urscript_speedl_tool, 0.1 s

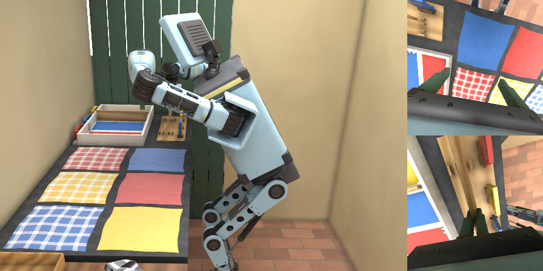R -162 630 2066, 1 100 0, 100 -1 1, 7. L -254 503 1679, 0 100 0, 2 0 -100, 110. Base. Camera 1569, 1 36 93, 100 -3 0

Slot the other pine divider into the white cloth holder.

speedl(in_tool([-0.020, -0.068, -0.065, 0.01, 0.00, 0.41]), a=5) # right
rq_move(254) # right
speedl(in_tool([0.000, 0.000, 0.000, 0.00, 0.00, 0.00]), a=5) # left
rq_move(0) # left
set_base([0.000, 0.000, 0.00])
